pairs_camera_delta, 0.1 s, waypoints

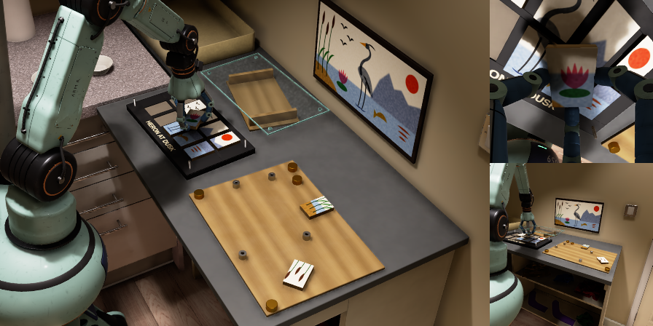R -145 -117 1842, 6 76 65, 65 46 -60, 48, tips 0 -33 146, 29 17 146, -25 15 146. Base. Camera 1171, 0 -77 -64

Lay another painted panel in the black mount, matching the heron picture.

position x=-57 y=-33 z=+46 rotation rx=+0.6 ry=+21.8 rz=+16.6 grip=-15 thumb thumb_x=+0 thumb_y=+6 thumb_z=-1 index index_x=-7 index_y=-7 index_z=-3 middle middle_x=+3 middle_y=-2 middle_z=-2 | base forward=+0 left=+0 turn_left=+0.0
